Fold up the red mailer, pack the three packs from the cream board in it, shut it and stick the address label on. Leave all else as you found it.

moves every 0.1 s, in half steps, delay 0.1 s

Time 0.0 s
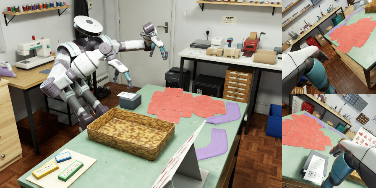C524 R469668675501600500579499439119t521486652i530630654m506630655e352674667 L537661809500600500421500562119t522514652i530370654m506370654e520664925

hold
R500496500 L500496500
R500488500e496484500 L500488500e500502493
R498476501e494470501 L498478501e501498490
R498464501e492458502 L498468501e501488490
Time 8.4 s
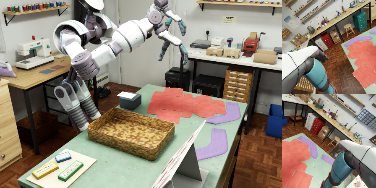C524 R546611626501600500595500469119t521486652i530630654m506630655e430607583 L565604775500600500405500532119t522514652i530370654m506370654e509620868

Li497500500m500524498
Li495500500m500554482
Li494500499m502565454
Li495500499m503546449
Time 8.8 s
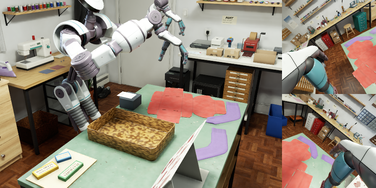C524 R546612625501600500595500469119t521486652i530630654m506630655e430607583 L565604775500600500405500532101t522514652i526371653m506414643e509620868

Lm502519465
hold
Lm500502492
Lm500500494
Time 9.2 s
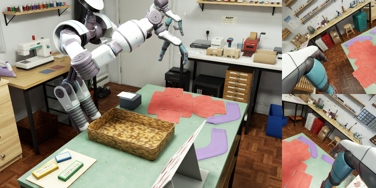C524 R546611626501600500595500469119t521486652i530630654m506630655e430607583 L565604775500600500405500532083t522514652i522376654m508445598e509620868

hold
Ri498500500m500484500 Lm500500499
Ri495500500m500452488
Ri493500499m502432459
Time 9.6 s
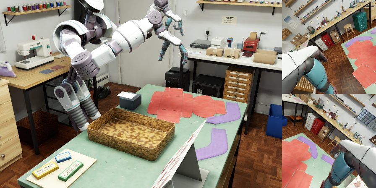C524 R546611626501600500595500469117t521486652i529630654m506619654e430607583 L565604775500600500405500532083t522514652i522376654m508445593e509620868

Ri494500499m503447443
Rm503476455
hold
Rm500499494
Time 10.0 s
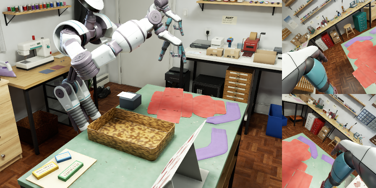C524 R546611626501600500595500469085t521486652i522629653m509555596e430607583 L565604775500600500405500532083t522514652i522376654m508446593e509620868

hold
hold
Le507520485
Le514540468
Le517550458
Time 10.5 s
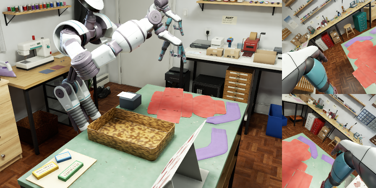C524 R546611626501600500595499469085t521486652i522629653m508554593e430607583 L565604775500600500405500532083t522514652i522376654m508446593e509621867

L503502501e518550454
Le519550451
L500502500e515534463
Le506514481
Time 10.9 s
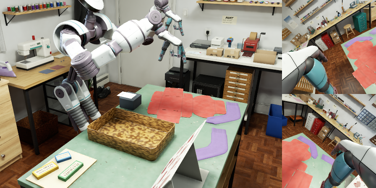C524 R546612625500600500595500469085t521486652i522629653m508554593e430607583 L565604775500600500405500532083t522514652i522376654m508446593e513632858

hold
hold
hold
hold
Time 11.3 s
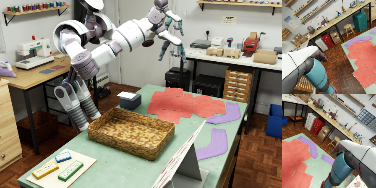C524 R546611626501600500595500469085t521486652i522629653m508554593e430607583 L565604775500600500405500532083t522514652i522376654m508446593e514634856

L500500500
hold
R499502504502500499500
R501506508504500501500
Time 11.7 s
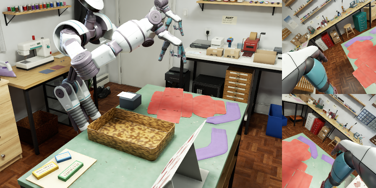C524 R546612626501600500595500469085t521486652i522629653m508554593e430607583 L565604775500600501405500532083t522514652i522376654m508446593e514634856

R503512514509498501500
R502516518511498502500
R501518523514498504500e497504499
R502522529518498502500e497504499
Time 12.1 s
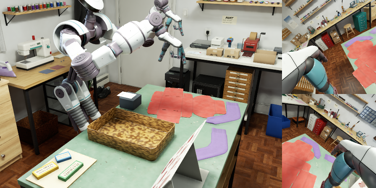C524 R546614629499600507595503470085t521486652i522629653m508554593e430609583 L565604775500600501405500532083t522514652i522376654m508446593e514634856

R502524535522498503500e497508499
R502528542525500504500e498512501
R500526544529500505500e498512501
R500528549532500506500e498516501
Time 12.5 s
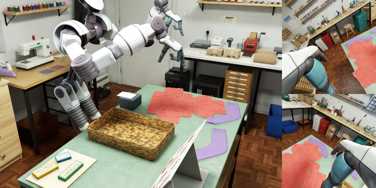C524 R546619638496597522595510471085t521486652i522629653m508554593e430610583 L565604775500600500405500532083t522514652i522376654m508446593e514634856

R497530554537500509500e498516501
R497524558539502510500e496518501
R495522561544504510500e494518500
R496522563546504512500e494522500
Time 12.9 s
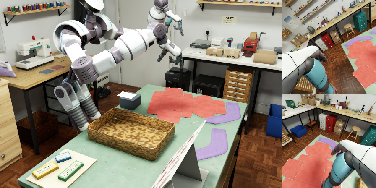C524 R546624650490588547594523475085t521486652i522629653m508554593e429613583 L565604775500600500405500532083t522514652i522376654m508446593e514634856

R496518563549506513500e494524500
R496510563552508516500e494524502
R495506561555510519500e492524503
R497500558557512523500e492524503
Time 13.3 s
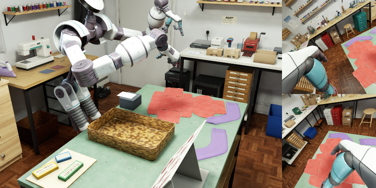C524 R544626665485565574589541482085t521486652i522629653m508554593e429618584 L565604775500600501405500532083t522514652i522376654m508446593e514634856

R499496553560514526500e492526501
R502492548560516528500e490530501
R509488539564520531500e488530502
R514482529565522535500e488528502
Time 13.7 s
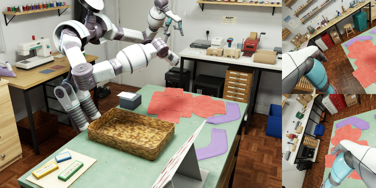C524 R544623677485526595578562496085t521486652i522629653m508554593e427623584 L565604775500600501405500532083t522514652i522376654m508446593e514634856

R519484519566522539500e488530502
R524486509567524542500e487532505
R532488495569526546500e487532505
R538496483569526548500e487532505
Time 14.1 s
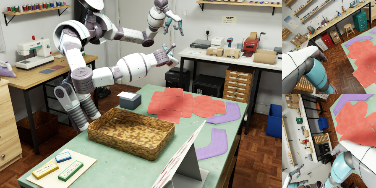C524 R549617680500477597558580518085t521486652i522629653m508554593e425629585 L565604775500600500405500532083t522514652i522376654m508446593e514634856

R545506472568528551500e487532505
R555496464571530552500e489526504
R566478465570534550500e497514503
R571462467564538546500e508502504
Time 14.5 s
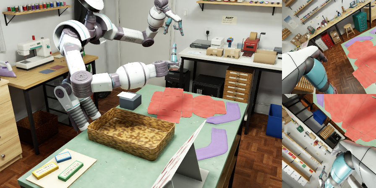C524 R561615673534440573534580550085t521486652i522629653m508554593e423634586 L565604774500600501405500532083t522514652i522376654m508446593e514634856

R569456468559538543500e511494502
R562470466557536544500e511492502
R558490461558536546500e513492502
R551502459559536548500e513490502
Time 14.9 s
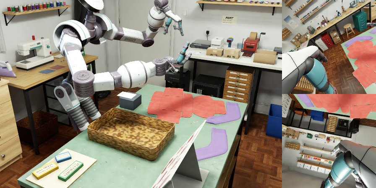C524 R577608665568434531527563573085t521486652i522629653m508554593e425634587 L565604775500600501405500532083t522514652i522376654m508446593e514634856

R544522462557534550500
R535536467555532551500
R524550471554532553500
R513558476550532555500
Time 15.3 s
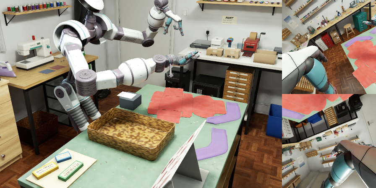C524 R587614655591459490527539588085t521486652i522629653m508554593e428633587 L565604775500600501405500532083t522514652i522376654m508446593e514634856

R502554482545532550500
R495544487537532546500
R488532489529530543500
R481526488525530542500e520478504
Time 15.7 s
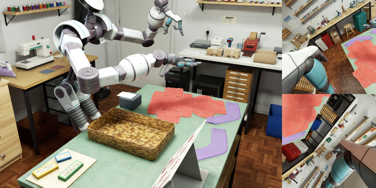C524 R587626650593499462537523590085t521486652i522629653m508554593e432629588 L565604775500600501405500532083t522514652i522376654m508446593e514634856

R481536475524530545500e521484505
R485546463523526547500e522492507
R489550455520522546500e520498508
R486550458520516546500e518502509
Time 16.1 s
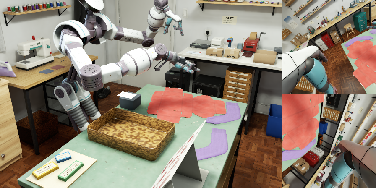C524 R583636644579534448547522586085t521486652i522629653m508554593e435626589 L565604775500600501405500532083t522514652i522376654m508446593e514634856

R479550469519512544500e516502509
R473550482521508543500e514504510
R469548490523506541500e513506508
R466544495524504540500e511508507
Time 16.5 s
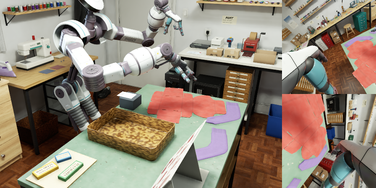C524 R577648638559563450545525586085t521486652i522629653m508554593e438627590 L565604775500600501405500532083t522514652i522376654m508446593e514634856

R466540501524502538500e511510507
R466530505524500534500e509508508
R465526510524496532500e507508508
R466518512523496530500e509508508
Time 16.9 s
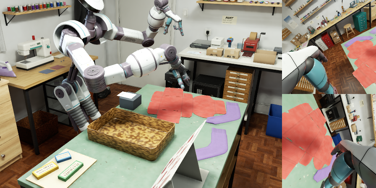C524 R568657639540584462540521589085t521486652i522629653m508554593e440629592 L565604775500600501405500532083t522514652i522376654m508446593e514634856

R468514511522494526500
R470512510519494525500
R472502512519494523500
R475500513517494519500
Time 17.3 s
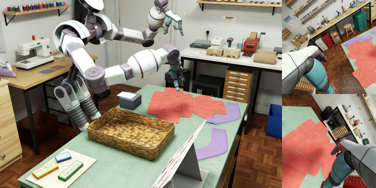C524 R561660642525594477532515594085t521486652i522629653m508554593e441630593 L565604775500600501405500532083t522514652i522376654m508446593e514634856

R477500512518494517500
R478498510516494516500
R480496509513494514500
R484496508512494511500
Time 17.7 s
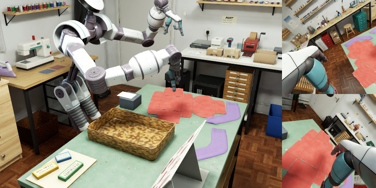C524 R555660645514598490526507596085t521486652i522629653m508554593e442631593 L565604775500600501405500532083t522514652i522376654m508446593e514634856

R487496506511494509500
R489496504509496508500
R491496503506498506500
R494498502503498503500
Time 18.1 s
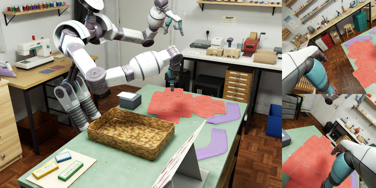C524 R552659647508600497522501598085t521486652i522629653m508554593e442632594 L565604775500600501405500532083t522514652i522376654m508446593e514634856

hold
R498500501501500502500
hold
R500500500
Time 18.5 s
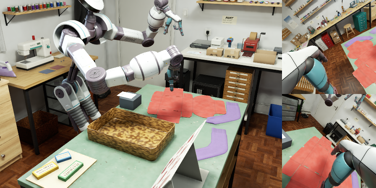C524 R551659647507600498521500598085t521486652i522629653m508554593e442632594 L565604775500600501405500532083t522514652i522376654m508446593e514634856

hold
Rt500504501i500497501 Li499501500
R505530520 L488518477498502501500t500497501i499504500e491488518
R511574551i500497501 L468548437497506499500t500493502i500506500e482472540
R512606566500498500500 L455570412495510498500t500490501i500506499e480460547
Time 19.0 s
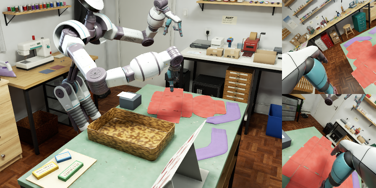C524 R552663650506600498522500598080t522490653i522627653m508554593e443633595 L563606771500600500406500533078t522512652i521382656m508446593e513633857

R510608560 L450578405493510498500t500489500i500506498e489474529
R508604542 L450578405491510499500t500490500i500506499e501508496
R506598530 L450578403491512499500t500490500i500508500e509538470
R505594520 L450578403492512501500t500490500i500510496e510552456
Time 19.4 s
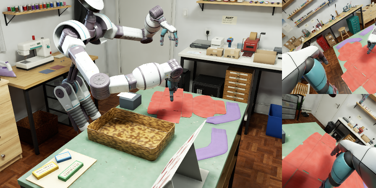C524 R554685661506600498521500598079t521490653i522626654m508554593e445643600 L554623752502600497408503540060t522499653i522390654m508446593e512629861

R504592518 L450578405494510500500t500491498i501510490
R503568514 L450576405493510498500t500491494i500506492
R499536509 L450578405493510498500t501490486i501504492
L450576405493510498500t502491488
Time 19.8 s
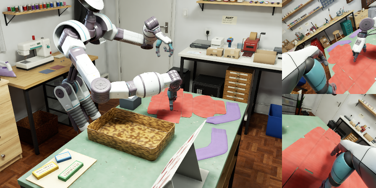C524 R555701664506600499521500598079t521490653i522626654m508554593e444651604 L544639731502600493412505546041t522485649i522402646m508446593e515640851

R499498498 L449576406493510498500t501490499i502509495m500500498
L449578406494512500500t499501501i500500498m501500500
L451578407494512500500t500499497i500500501e497556436
L453576406493510498500t501492493i501505499m500500498e493554437
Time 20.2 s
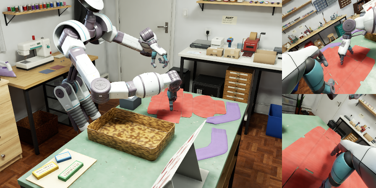C524 R554701664507600499521500598079t521490653i522626654m508554593e444652604 L533655711501599489416507553031t523478643i524407640m509446592e515653837

L453576406493510498500t501484493i502515497m500501496
L452576409495510498500t500503498i500497499m499500501e473572429
L454578414495508498500t500503501i500497500m500500501
L461580424495506498500t501504497i500497496m500499503
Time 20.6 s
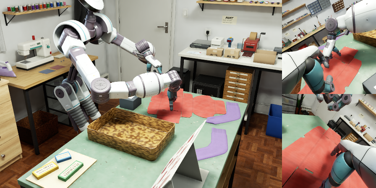C524 R555701664507600499521500598079t521490653i522626654m508554593e444651604 L523671692502599486420510559022t523471637i524411640m508446591e513665823

L473582440496506499500t500503496i500499495
L483586457t500506500i499495500m500500501
L493586473e470536500
L496586482497500499500e471532508
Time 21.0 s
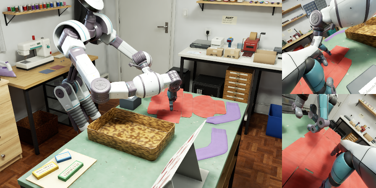C524 R555701664507600499521500598079t521490653i522626654m508554593e444651604 L518688680501599484422511561030t524477635i524407637m509446593e506676814

L499588485e470530510
L499568490
L501532496
hold
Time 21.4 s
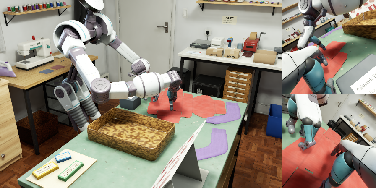C524 R555701664507600499521500598079t521490653i522626654m508554593e444652604 L517704677502599483422512561032t524478637i524406638m509446593e501682815

hold
hold
hold
hold
Le481520494
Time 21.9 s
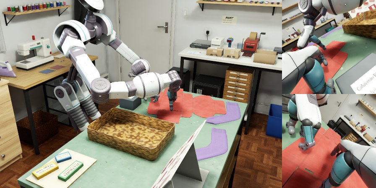C524 R555701664507600499521500598079t521490653i522626654m508554593e444652604 L517704677502599483422512561032t524478637i524406638m509446593e500683815

Le460540488
Le448550484
L503500501e447548482
Le447546480
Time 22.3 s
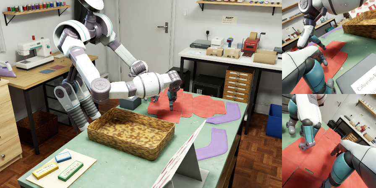C524 R555701664507600499521500598079t521490653i522626654m508554593e444652604 L517704677501598483422512562032t524478637i524406638m509446593e494689813

L501502502e454538482
Le473522488
hold
hold
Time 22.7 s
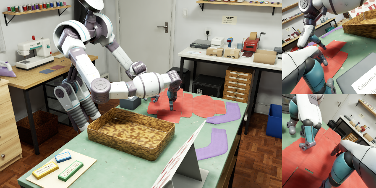C524 R554701664507600499521500598079t521490653i522626654m508554593e444652604 L517704677502598483422512562032t524478637i524406638m509446593e485697810

hold
R500502500
R500506500
R500510500
R500510500
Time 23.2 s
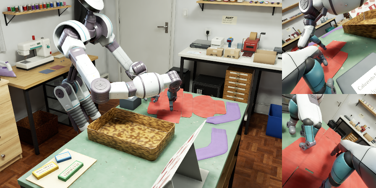C524 R555702664507600499521500598079t521490653i522626654m508554593e444652604 L517704677502598483422512562032t524478637i524406638m509446593e485697810

R500510500
R500508500
R500510500
R502510499
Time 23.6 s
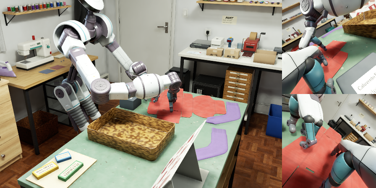C524 R555704664507600499521500598079t521490653i522626654m508554593e444653604 L517704677502598483422512562032t524478637i524406638m509446593e485697810

R500510500
R500510500
R500500500
hold
